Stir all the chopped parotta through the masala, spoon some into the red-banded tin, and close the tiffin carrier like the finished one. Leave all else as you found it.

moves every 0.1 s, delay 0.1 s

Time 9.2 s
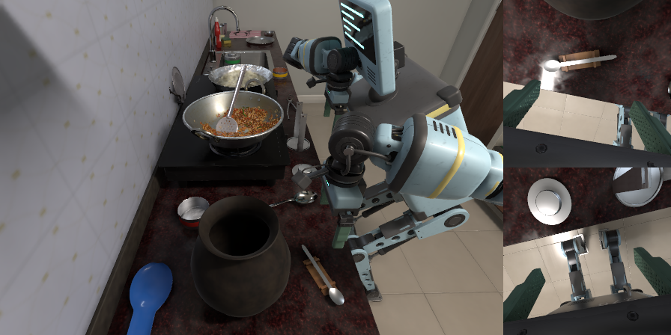C539 R567621461500600501498499600110e544581532 L542616347500600500498500600110e614574323

hold
R500499500 L500499500
R500495500e497503497 L500495500e500496500
R501490500e495503495 L501490500e501492499
R501487500e496499495 L501486500e501487499
R500483500e498494496 L500482500e501482500
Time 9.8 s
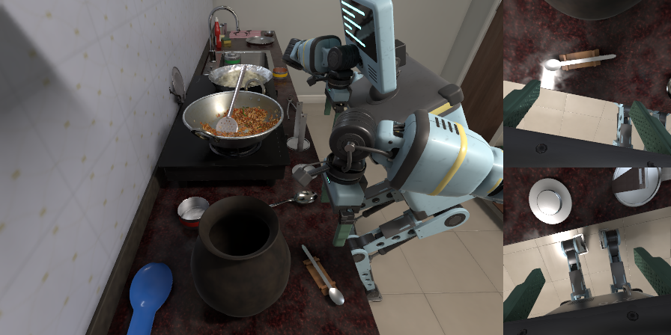C539 R567618461500600501498499600110e543582531 L542614347500600500498500600110e614572323

R500479500e499490496 L500479500e501479501
R500476500e500488496 L500476500e502477502
R500474500500500501500e501486495 L500474500500500501500e502477503
R500477500e501486496 L500477500e502479502
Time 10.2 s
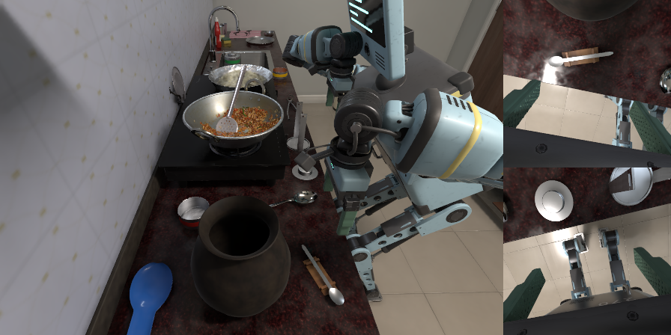C539 R567609461500600501498499600110e542578529 L542604347500600500498500600110e615563324

R500480500e501486498 L500480500e500480501
R500481500e501485499 L500481500e500479501
R500478500e502483498 L500478500e501478502
R500479500e502484498 L500479500e500479502
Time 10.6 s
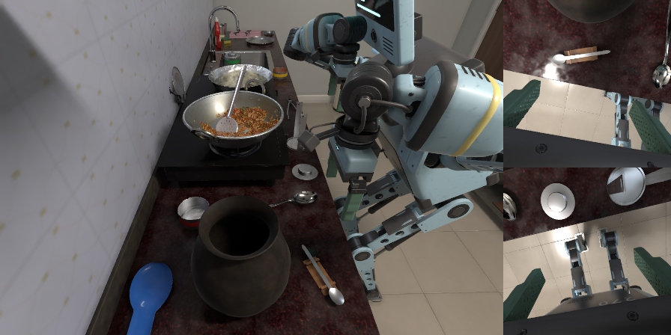C539 R567599461499600501498499600110e543571528 L542594347499600500498500600110e615553325

R500481500e502485499 L500480500e500480501
R500480500e502484499 L500480500e501479501
R500479500e502482499 L500479500e501478501
R501479500e502482499 L500479500e501478501
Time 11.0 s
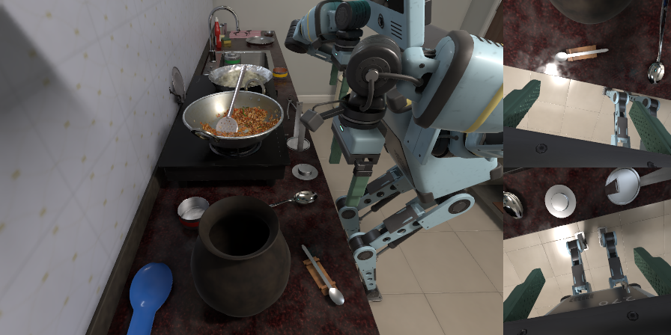C539 R567590461499600501498499600110e544564528 L542585347499600500498500600110e615544325

R500478500e503481499 L500478500e502477502
R500479500e503482499 L500479500e502478502
R500481500e503483500 L501481500e502479501
R500480500500500501500e504481500 L501479500e502477501
